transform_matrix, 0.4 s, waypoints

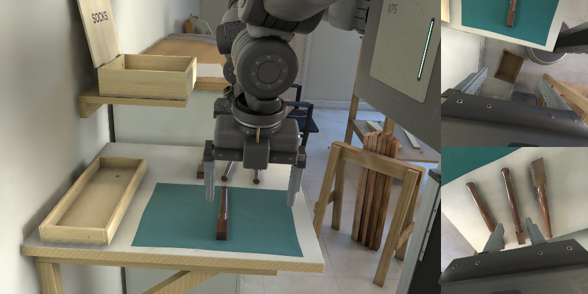R 401 -291 71, 0 0 -100, 97 -26 0, 47. L 430 202 192, -2 -17 -99, -99 12 0, 110. Base. Camera 520 701 481, -8 -92 -39, -100 7 4
right matrix: 0.260 0.966 0.002 0.401 0.966 -0.260 0.004 -0.291 0.004 0.001 -1.000 0.071; gripper: 0.047
left matrix: -0.123 -0.992 -0.021 0.430 -0.978 0.125 -0.170 0.202 0.171 -0.001 -0.985 0.192; gripper: 0.110
base: 0.000 0.000 0.000

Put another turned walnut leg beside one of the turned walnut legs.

right matrix: 0.272 0.962 0.002 0.403 0.962 -0.272 -0.001 -0.291 0.000 0.002 -1.000 0.016; gripper: 0.007
left matrix: -0.123 -0.992 -0.021 0.430 -0.978 0.125 -0.170 0.202 0.171 0.000 -0.985 0.192
